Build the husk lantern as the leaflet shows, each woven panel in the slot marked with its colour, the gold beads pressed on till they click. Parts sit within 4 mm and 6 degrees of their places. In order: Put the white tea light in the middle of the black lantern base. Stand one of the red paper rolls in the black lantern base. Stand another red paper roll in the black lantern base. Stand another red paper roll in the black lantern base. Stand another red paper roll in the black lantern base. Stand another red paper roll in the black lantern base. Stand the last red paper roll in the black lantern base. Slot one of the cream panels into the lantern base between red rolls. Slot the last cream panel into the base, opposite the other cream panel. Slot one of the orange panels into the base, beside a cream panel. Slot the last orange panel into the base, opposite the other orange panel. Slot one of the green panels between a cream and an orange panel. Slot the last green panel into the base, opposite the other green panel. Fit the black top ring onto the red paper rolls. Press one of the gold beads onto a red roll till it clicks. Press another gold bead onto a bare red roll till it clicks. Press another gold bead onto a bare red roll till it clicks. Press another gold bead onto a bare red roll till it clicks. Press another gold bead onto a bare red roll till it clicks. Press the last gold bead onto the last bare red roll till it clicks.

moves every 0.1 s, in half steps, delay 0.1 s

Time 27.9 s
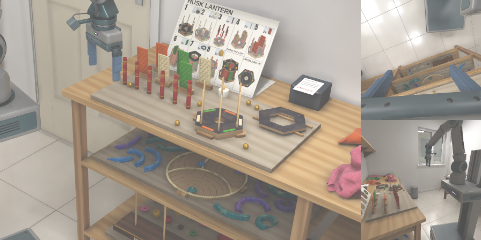C530 R459679620499600500438500579110e387580651

hold
B500500498
B500500491
B500500481
B500500471
R500500498 B500500462
B500500454
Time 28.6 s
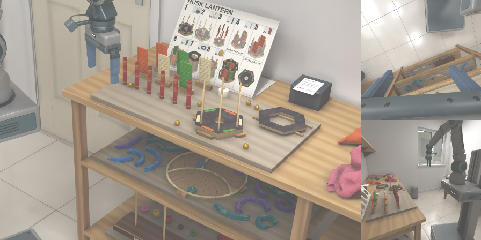C530 R458679614499600500443500582110e389580649

B500500447
B500500441
B500500435
R500500498 B500500429
B500500424
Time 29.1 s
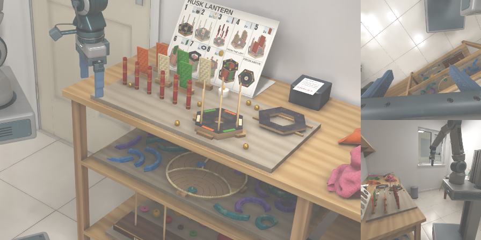C530 R452679593499600500462500593110e391580641

B500500421
B500500419
B500500417
B500500416
B500500417
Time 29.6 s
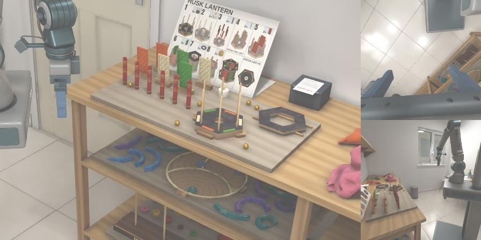C530 R435679566499600500491500600110e392580631

B500500419
B500500422
B500500426
B500500431
B500500437
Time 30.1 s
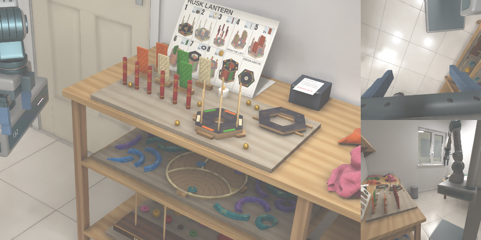C530 R412679547500600501520500598110e390580621

B500500443
B500500451
B500500459
R502500502 B500500468
B500500476
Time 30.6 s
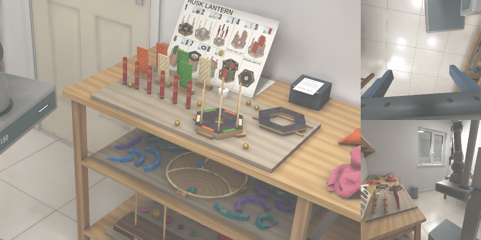C530 R394679538500600501539500592110e387580616

B500500485
B501500493
B509500492
B523500482
B539499468
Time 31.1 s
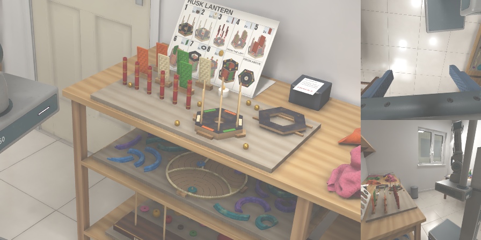C530 R392679535500600500544500590110e390580613

B550498459
B554498455
B552498458
B544498464
B532499475
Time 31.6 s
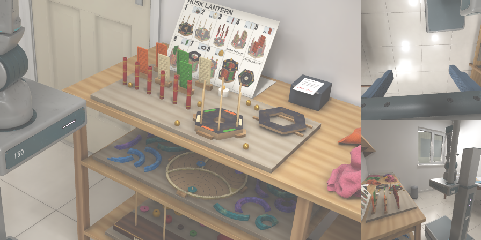C530 R400679518500600501556500583110e409580595

B515500489
B504500502
B500500510
B502500517
B504500523
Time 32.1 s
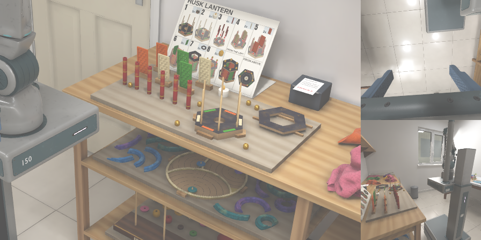C530 R404679515500600501557500582110e413580592

R502500500 B506500529
B507500536
R502500500 B509500542
B510500548
B511500554
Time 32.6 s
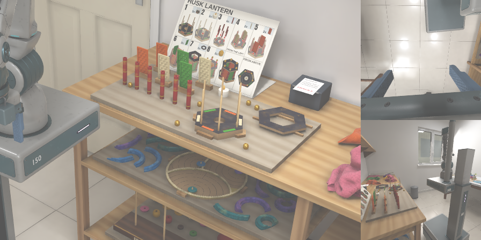C530 R420679515500600501547500588110e420580594

B512500559
B513501564
R502500500 B513501569
B514501573
B515501576
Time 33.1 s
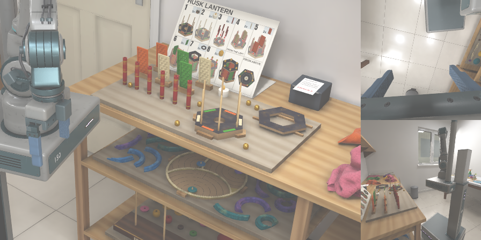C530 R452679524500600501522500597110e430580599

B516501579
B517501582
B517501584
B517501586
B517502587
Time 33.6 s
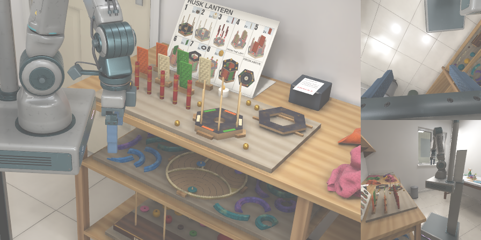C530 R484679543499600500492500600110e441580608

B517502588
R500500502 B517502587
B517502584
B517502582
B516502580
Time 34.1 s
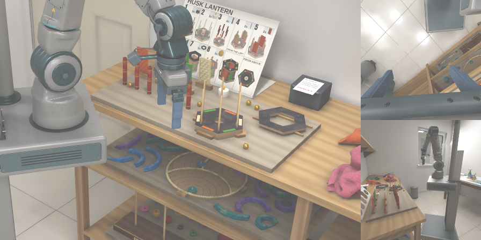C530 R509679570499600500464500593110e449580622

B516502578
B515501575
B514501571
B514501567
B513501563
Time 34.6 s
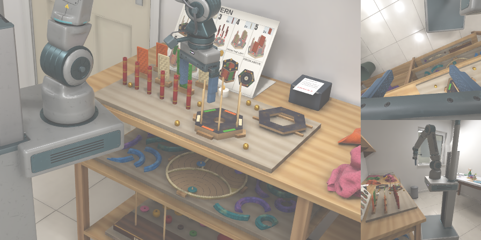C530 R524679602499600500439500579110e452580635

B512501557
R500498498 B510501552
B509501546
R500500498 B508501541
B507501534
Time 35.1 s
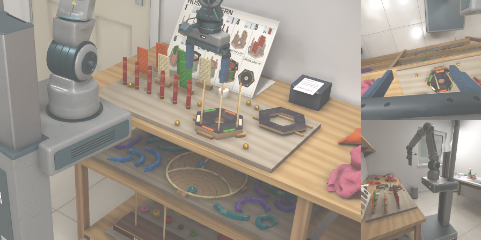C530 R529679627499600500424500565110e452580644

B506501528
B504501521
B503501515
R500500498 B501501508
hold
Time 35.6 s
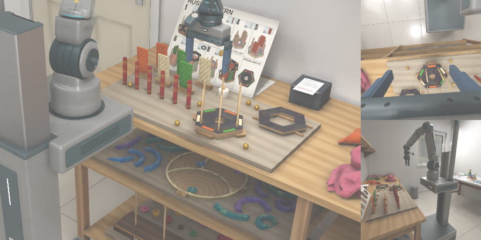C530 R530679637499600500419500559110e452580647

hold
hold
hold
R502498506 B500500500
R502496514500498500500
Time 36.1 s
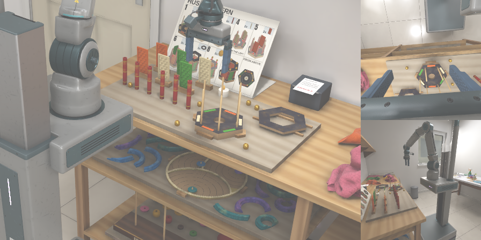C530 R530679638499600500419500559110e452580647

R507506536500494500500
R514518556500492500500
R519532577500490500500
R521540589500486500500
R523544593500486500500
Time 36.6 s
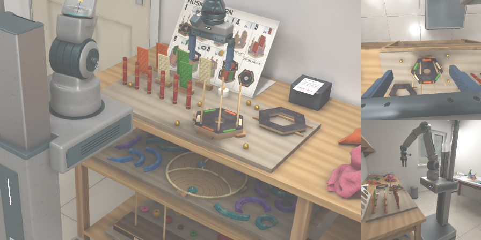C530 R534685654499600499414500551110e457584659

R523546595500486500500
R523546595500486500500e528532567
R523546593502486498500e526536565
R521546593502486498500
R521546593502486500460
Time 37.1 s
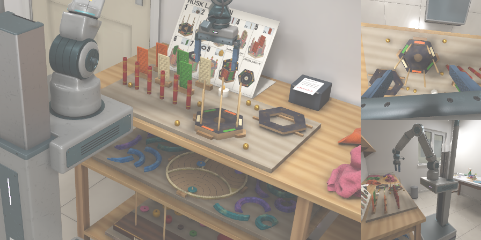C530 R540697679499600499408500540110e465593677

R521548593500486500460
R523548591500486500460
R521546587502488498484
R521546585502488498500e522548549
R519548583500488500500e522552551
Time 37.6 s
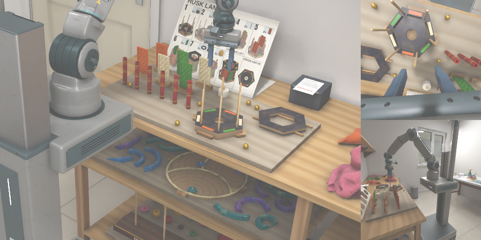C530 R547712706499600499404500527055e473605691

R519548581500488500500e524552545
R518548575502488500500e523552537
R518548571502490498500
R516548570500490498500
R516548566500490500500
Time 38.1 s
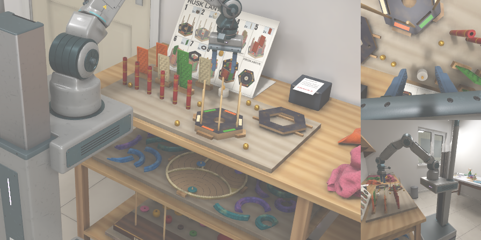C530 R551724724499600499402500518055e479620701

R516550560502490500500
R514552554502492500500
R510556546502494498500
R507556536500496498500
R507544520500498500500
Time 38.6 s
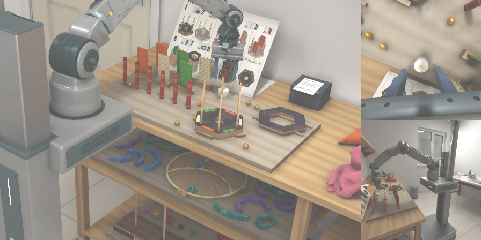C530 R554738738500600499401500511055e485635707

R502532508
R500516500
R500504500
hold
hold
R498506500e494506506
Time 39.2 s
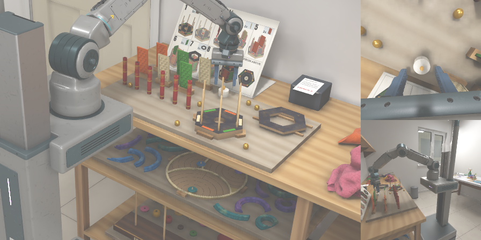C530 R555743739499600499401499511055e487638708

R496516500
R496526500500498500500
R500528498
R500524500
R500520500
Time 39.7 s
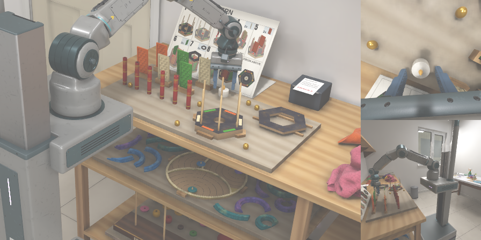C530 R554749738499600499401499510055e487642709

R500512500
hold
hold
R498500500500500500478
hold
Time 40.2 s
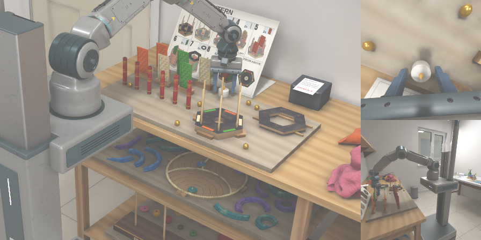C530 R554750739499600499401499510054e487643710

hold
hold
hold
R500498500500500500494
hold
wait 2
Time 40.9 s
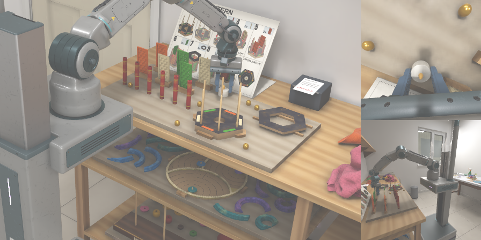C530 R554750739499600499401499510037e487643710

R500488498
R500472498
R500446494500504500500
R500424486500508500500
R497410470500516500500
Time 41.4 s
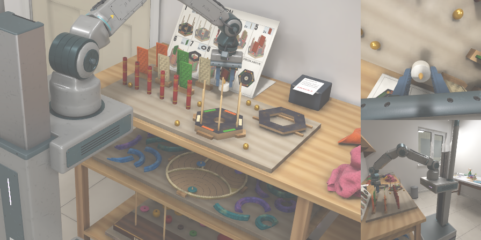C530 R554739737500600500401500513037e485635707

R495408456500522500500e469434479
R492416442500528500500e469436477
R490428434500534502500e473440475
R492440430500536502500
R492450430498536500500
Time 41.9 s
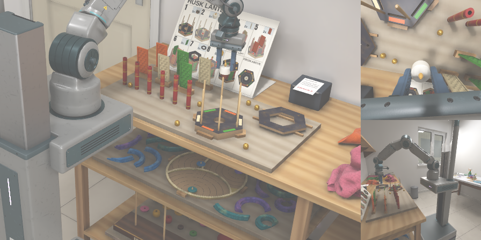C530 R552718722499600500408499539037e477618701

R492458430498538500500
R492464430500538500500
R494470430500536502500
R492476430500536502500
R492486430498536500500e487482484
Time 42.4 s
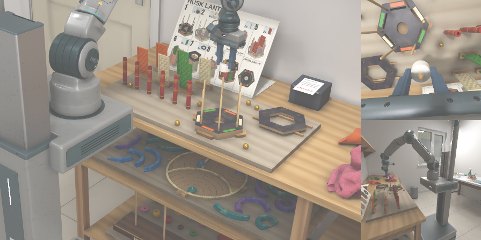C530 R550709703499600500427499569037e473608694

R492498430498536500500e492488490
R492516432500534500500e502496494
R494532436500532500500e512502496
R494550448500528500500
R495560462500520500500
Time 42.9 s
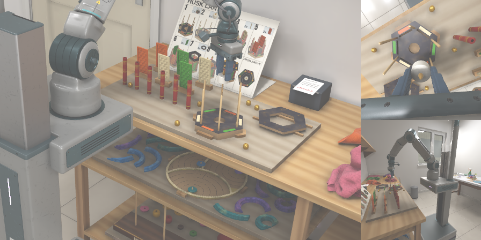C530 R547715686499600500452499588037e475607692

R497564474498514500500
R499564482498508500500
R500562490500504500500
R500560494502504500500e526530511
R500558498
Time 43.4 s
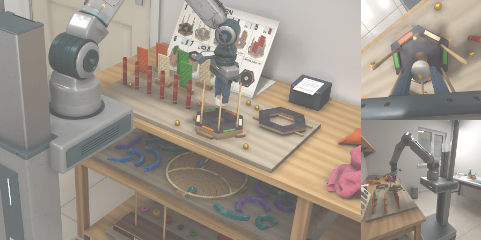C530 R547734681499600500459500591037e483615694

R500556498
R500546500
R500532500
R500516500
hold
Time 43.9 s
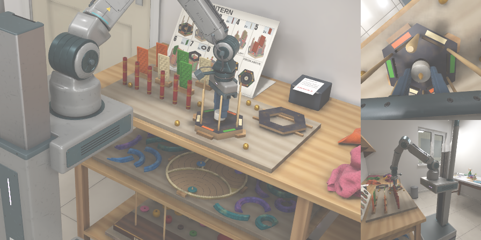C530 R547743681499600500459500591037e488621696

hold
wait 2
R500504500
R500506500
R500508500
R500510500
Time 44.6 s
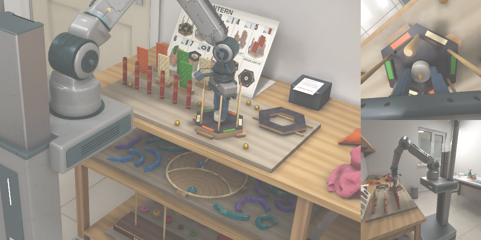C530 R547744681499600500459499591037e488621696

R500510500
R500510500
R500510500
R500510500
R500508500
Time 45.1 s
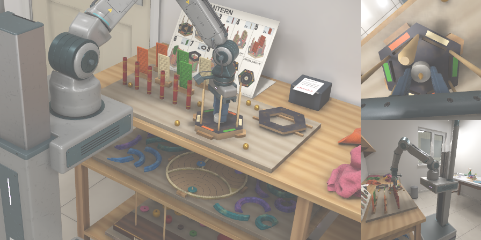C530 R547747681499600500459500591037e490623696

R500508500
hold
hold
hold
R500500500500500500514
hold
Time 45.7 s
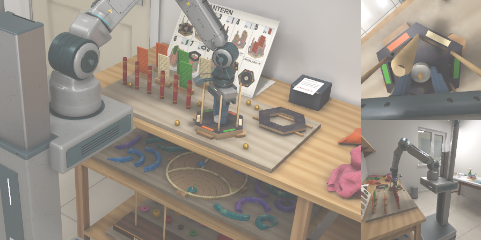C530 R547748681499600500459499591037e490623696

hold
hold
R500494500
R500482500
R498460500
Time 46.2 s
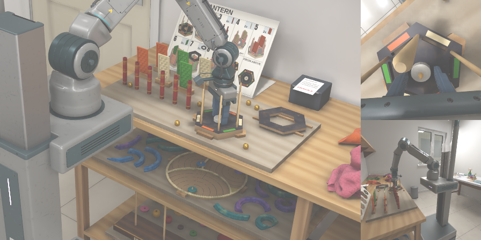C530 R547746681499600500459500591051e489622696

R496434502e464464499
R496412504e452456498
R490402510
R483400519
R473404529
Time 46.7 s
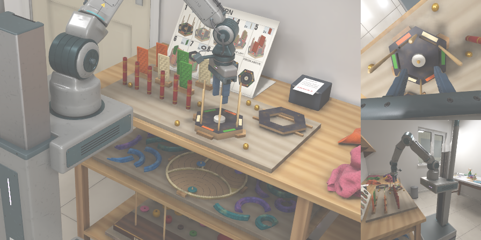C530 R545723684499600500459499591051e476610693

R459418545500500500485
R448440560e424468502
R438464570
R434488574
R438512568
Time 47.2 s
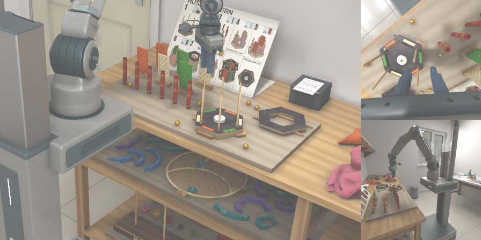C530 R531709700500600500459500591036e458602694

R448534558
R461552545
R477560529e499530534
R490556512
R496542504
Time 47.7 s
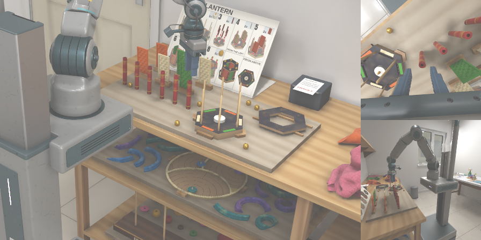C530 R522722710500600500459500591036e454607701

R500524500
R500510500
hold
hold
R500506500
R500514500
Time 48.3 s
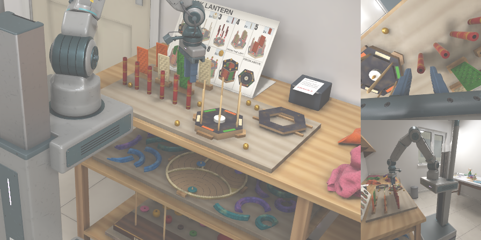C530 R522725710500600500459500591036e456609702

R500522500
R500526500
R500524498
R500518500
hold
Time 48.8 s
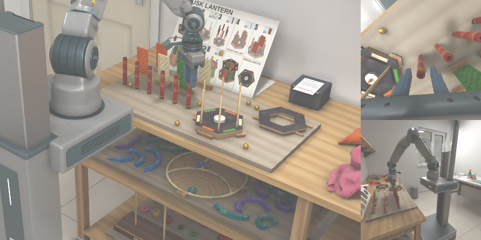C530 R521732710499600500459500591036e459612704

hold
R500500500500500500475
hold
hold
hold
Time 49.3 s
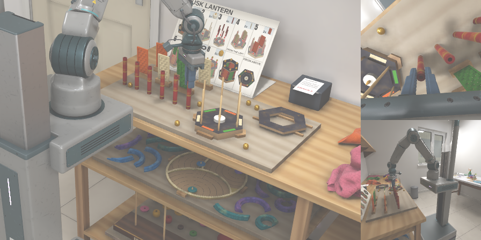C530 R521732710499600500459500591015e459612704

hold
R500500498500500500494
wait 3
R500488500
R500472500
R500446500
R502426498e469468477
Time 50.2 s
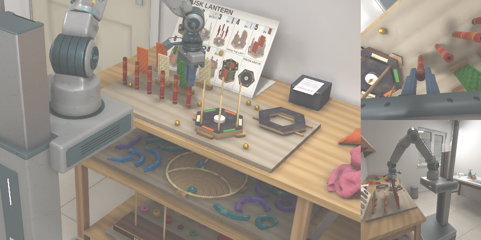C530 R521728710499600500459500591015e456608702

R508408492
R516402485
R527404473
R539412461
R550424452e515482471
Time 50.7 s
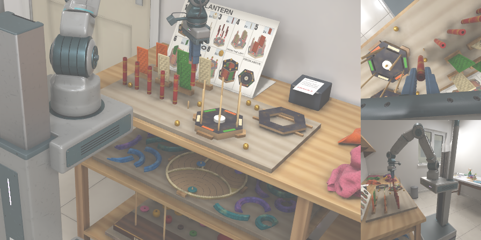C530 R527701705500600500459500591015e452598691

R560436442
R566450438
R570462432
R570472432
R568478434e554512490
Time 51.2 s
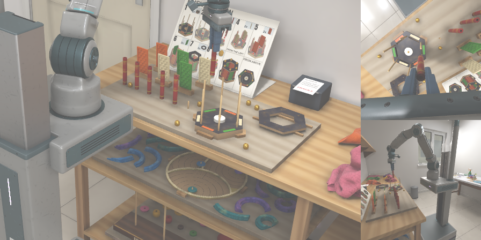C530 R543688689499600500459499591015e463597685

R566488436e554518494
R562496440
R552512448
R541526461
R523532479
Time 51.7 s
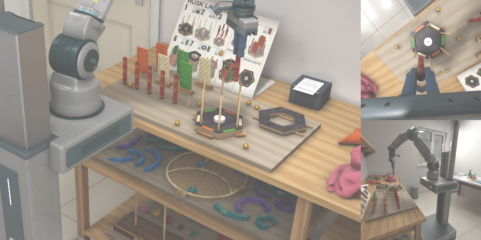C530 R559688673499600500459499591015e477602683

R510528492498500498500
R500516498
hold
hold
hold
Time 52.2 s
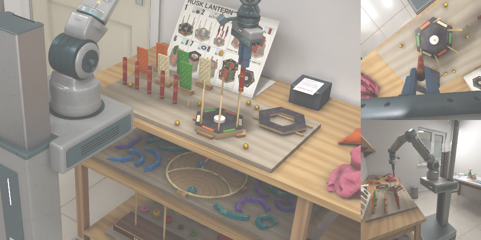C530 R561693671500600500459500591015e479603683

R500504502
R500510502
R500516500
R500520500
R500534500
